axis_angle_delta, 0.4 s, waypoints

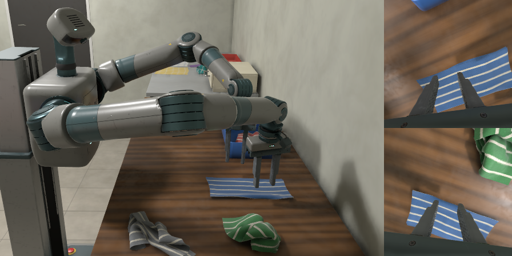R 714 -180 80, 3 12 -99, -98 -19 -5, 44. L 640 -19 80, -1 -11 -99, 97 -24 2, 44. Base. Camera 449 -1204 676, 2 93 -37, 100 -2 2

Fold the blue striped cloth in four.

right position: -3.4 2.9 -3.6; rotation: -0.06 0.26 -0.96 12.6
left position: 3.4 -1.2 -3.6; rotation: 0.05 0.08 1.00 12.8
base: 0.0 0.0 0.0
